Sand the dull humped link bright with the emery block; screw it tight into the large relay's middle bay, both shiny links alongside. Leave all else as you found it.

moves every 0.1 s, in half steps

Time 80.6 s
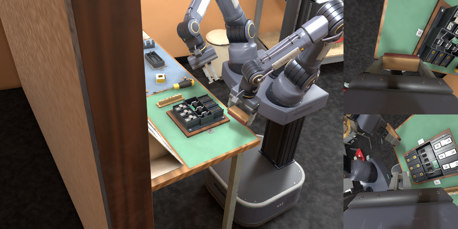C539 R541718576544587478411541481011e542636656 L565740542492599511430487570089e632634547

R499518487507480529500 L508564488476496484500
R497520488507478529500 L505570496482496488500
R498522490507480529500 L504560500491498493500
R497524493507480529500 L503544501
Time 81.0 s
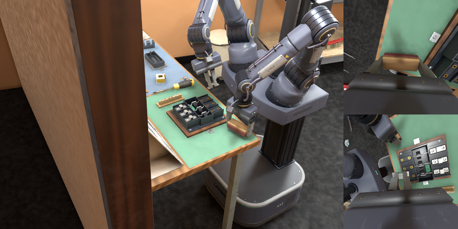C539 R540723573526596489408522468011e546636649 L566754540501600500428500569089e620638542

R497526497507480528500 L503528501
R496528500507480528500 L501520502
R494530502508482527500
R495528504508482525500
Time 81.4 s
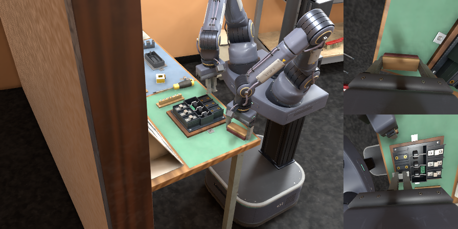C539 R539730572507600498411505455011e550636643 L565758540500600500428500569089e616639540

R498522505505488517500 L501498502
R498514505502492510500
hold
hold
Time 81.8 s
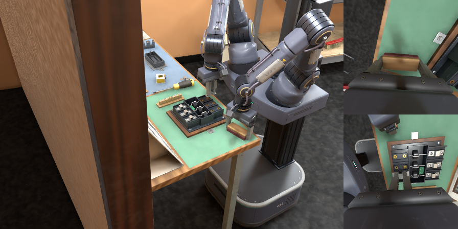C539 R538733573501600500413500450011e552637641 L565758540500600500428500569089e616639540

hold
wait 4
R503510501
R502522499
R502540499501500502500
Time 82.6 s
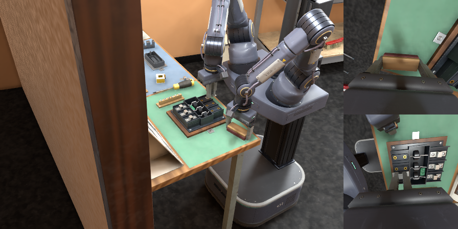C539 R539736572500600500413500450011e551637639 L565758540500600500428500569089e616639540

R502548499
R503542501
R501528502e502506484
hold
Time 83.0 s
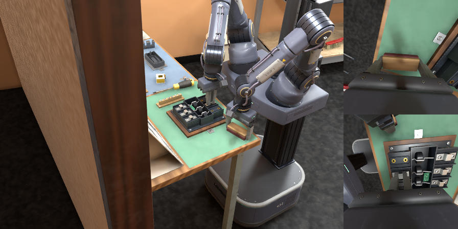C539 R539745572500600500413500451011e551640635 L565758540500600500428500569089e616639540

R501502502
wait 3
R501500502
R501504502
R501506502
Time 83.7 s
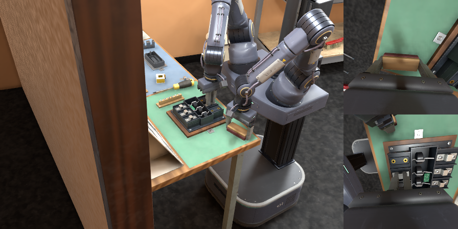C539 R539745572500600500413500450011e551640634 L566758540500600500428500569089e616639540

R499508503
R501508502
R501498502
hold
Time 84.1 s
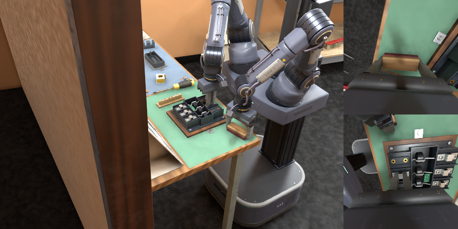C539 R539746572500600500413500451011e551640634 L565758540500600500428500569089e616639540

hold
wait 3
R501500502500500500510 L501498502500500500515
R501500502500500500509
hold
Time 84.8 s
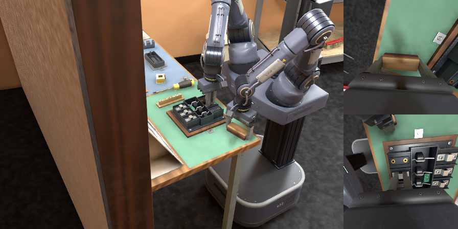C539 R539746572500600500413500451019e551640634 L565758540500600500428500569089e616639540

hold
hold
hold
R501496502 L501496502
R501484502 L501486502
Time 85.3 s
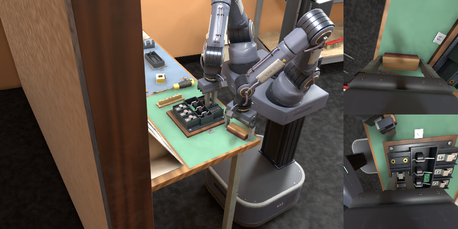C539 R539746572500600500413500451020e551640634 L565758540500600500428500569104e616639540

R500466506500502500500 L501470502
R497444514500506500500 L501448504500502500500
R493436526500514500500 L503430503500506500466
R485446549500524500500 L504414500500512500500
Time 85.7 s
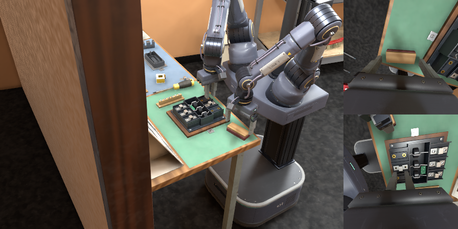C539 R538735575500600500410500456020e552636641 L566747540500600500429500571104e624636544

R480464564500532500500 L512408497500518500460
R477476567500536500500 L524408490500524500460
R480486564500536500500 L537420485500524500460
R480490559500536500500 L545434482499522498460
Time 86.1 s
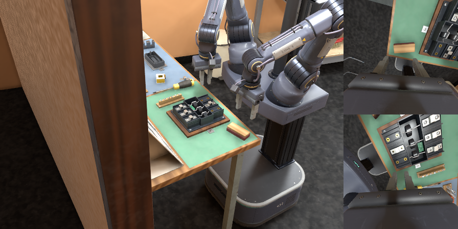C539 R533729589500600500402500480020e554632653 L571728538500600500442499581060e638632552

R480490557500534500503 L545448482499516498468
R481490555500534500500 L533466487500510500500
R483490554500536500504 L520480492500506500500
R483490554502536499500
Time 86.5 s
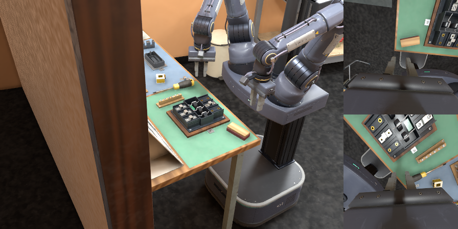C539 R529727601500600499400500507024e556630663 L578720535500600500450500586028e646631558

R482490552503534501500 L503498501
R482490552501534502500
R485490553500536500500
R485490553500536500500
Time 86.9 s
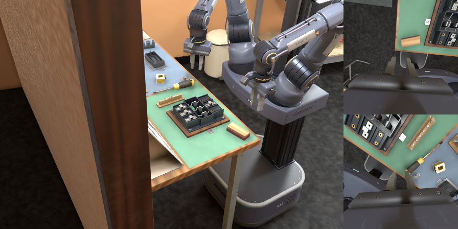C539 R524725612500600500406500534024e558629672 L578720535500600500450500586028e646631558

R482492552500536500504
R482490552500534500500
R483490556500534500500
R484490558500536500500
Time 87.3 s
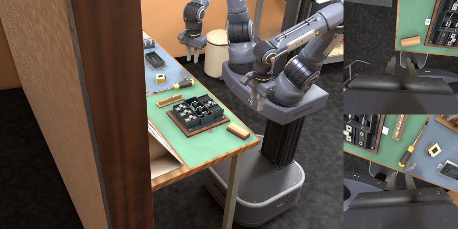C539 R520724623500600500418500557024e560629681 L578720535500600500450500586028e646631558

R482490559500536500500
R479488560502534499500
R478488565502534499500
R478488565501532502500
